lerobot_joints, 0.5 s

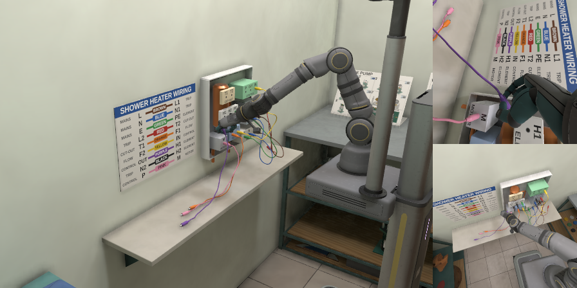R joints -12 18 19 113 74 -19 -117, 541 202 235, 53 -35 -77, 64 76 9, 1, tips 13 30 90, 16 48 92, 5 37 53. Torso joints 589. Base. Camera -478 1497 835, 59 -72 -37, -77 -63 1
{"j1.pos": -11.9, "j2.pos": 17.5, "j3.pos": 19.2, "j4.pos": 113.0, "j5.pos": 74.4, "j6.pos": -18.6, "j7.pos": -117.4, "grip.pos": 1, "thumb_x.pos": 13.0, "thumb_y.pos": 29.6, "thumb_z.pos": 89.9, "index_x.pos": 15.9, "index_y.pos": 48.2, "index_z.pos": 91.7, "middle_x.pos": 5.4, "middle_y.pos": 37.4, "middle_z.pos": 53.0, "t1.pos": 589.0, "forward.pos": 0.0, "left.pos": 0.0, "turn_left.pos": 0.0}

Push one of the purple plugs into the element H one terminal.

{"j1.pos": 0.0, "j2.pos": 10.6, "j3.pos": 14.4, "j4.pos": 112.0, "j5.pos": 61.5, "j6.pos": 18.8, "j7.pos": -125.0, "grip.pos": 0, "thumb_x.pos": 16.0, "thumb_y.pos": 41.7, "thumb_z.pos": 83.4, "index_x.pos": 18.1, "index_y.pos": 36.2, "index_z.pos": 83.9, "middle_x.pos": 5.5, "middle_y.pos": 37.4, "middle_z.pos": 52.9, "t1.pos": 589.0, "forward.pos": 0.0, "left.pos": -0.1, "turn_left.pos": 0.0}
